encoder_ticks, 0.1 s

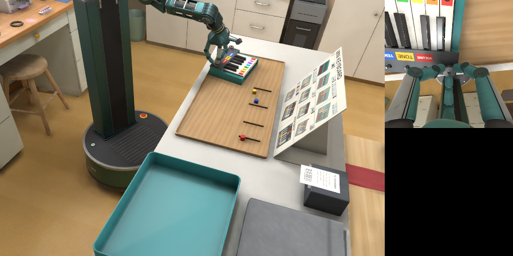R joints -23 9 79 35 -67 117, 420 204 855, 0 0 -100, -22 -98 0, 19, tips 0 -17 151, 16 9 152, -16 9 151. Torso joints 827. Base. Camera 1171 -878 1575, -47 60 -65, 75 66 7
1791,2155,2943,2444,1290,3381,19,0,-17,151,16,9,152,-16,9,151,827,0,0,2048

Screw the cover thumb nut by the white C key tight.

1791,2151,2952,2441,1290,3388,4,0,8,136,-16,-9,127,15,-8,128,827,0,0,2048
